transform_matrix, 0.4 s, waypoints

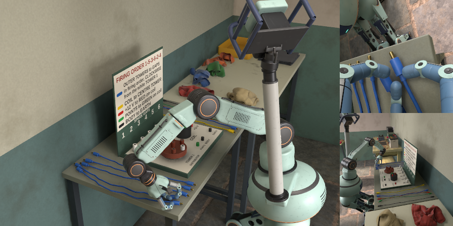R 253 365 16, -46 -40 -79, 59 52 -62, 21, tips 0 -19 132, 16 9 132, -16 9 133. Base. Camera -289 1432 1048, 41 -78 -47, -88 -47 0
matrix: -0.656 0.594 -0.465 0.253 0.755 0.518 -0.403 0.365 0.001 -0.616 -0.788 0.016; gripper: 0.021; thumb: 0.000 -0.019 0.132; index: 0.016 0.009 0.132; middle: -0.016 0.009 0.133
base: 0.000 0.000 0.000

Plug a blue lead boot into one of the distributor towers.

matrix: -0.656 0.595 -0.465 0.252 0.755 0.518 -0.403 0.370 0.001 -0.615 -0.789 0.009; index: 0.016 0.010 0.133
